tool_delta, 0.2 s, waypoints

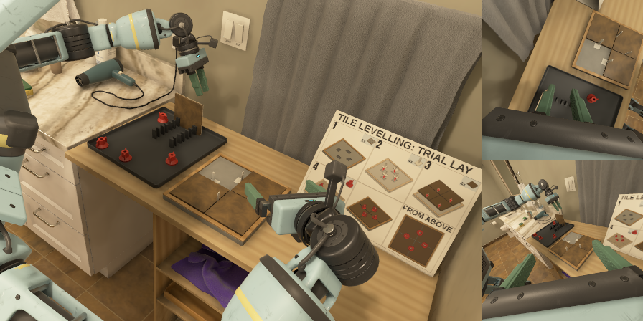R 128 428 517, -27 31 91, 96 4 27, 110. L -58 545 1119, 39 90 -18, -41 0 -91, 31. Base. Camera 752, 8 59 81, 99 -13 0

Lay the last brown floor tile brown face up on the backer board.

R500500500500500500500 L414452486494500512500 B500500500
